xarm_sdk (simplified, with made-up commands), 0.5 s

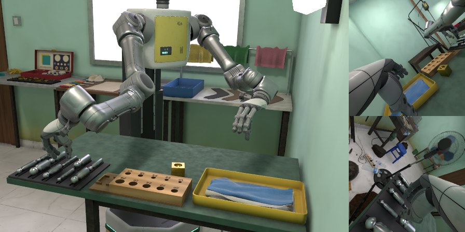R 372 -711 870, -17 31 -94, -87 -49 -1, 29, tips 15 28 134, 25 73 135, 6 73 135, -11 43 71. L 716 -213 928, 13 -48 -87, -24 84 -49, 93, tips 10 4 133, 25 -106 136, 6 -106 136, -11 -107 132. Base. Camera 1356 -1152 1303, -69 66 -28, 69 73 2
right.set_servo_cartesian([372.3, -710.6, 870.0, -179.4, 20.6, -60.2])
right.set_gripper_position(235)
right.move_thumb(14.9, 28.2, 134.0)
right.move_index(25.3, 73.2, 135.2)
right.move_middle(6.5, 72.9, 135.0)
right.move_ring(-10.7, 43.5, 71.3)
left.set_servo_cartesian([715.7, -213.0, 927.7, -150.3, -0.1, -164.1])
left.set_gripper_position(766)
left.move_thumb(9.7, 3.8, 133.5)
left.move_index(25.4, -106.0, 135.8)
left.move_middle(6.3, -105.8, 135.6)
left.move_ring(-11.5, -106.6, 131.7)
base.move(0.0, 0.0, 0.0)

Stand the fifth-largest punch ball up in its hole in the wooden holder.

right.set_servo_cartesian([343.2, -730.6, 845.6, -179.6, 20.3, -60.2])
right.set_gripper_position(237)
right.move_thumb(14.9, 27.7, 134.2)
right.move_index(25.3, 73.4, 135.2)
right.move_ring(-11.6, 43.4, 71.1)
left.set_servo_cartesian([716.0, -212.9, 927.5, -150.3, -0.2, -164.1])
left.set_gripper_position(770)
left.move_thumb(9.6, 4.0, 133.4)
left.move_middle(6.3, -105.9, 135.6)
left.move_ring(-11.4, -106.8, 131.7)
base.move(0.0, -0.1, 0.0)
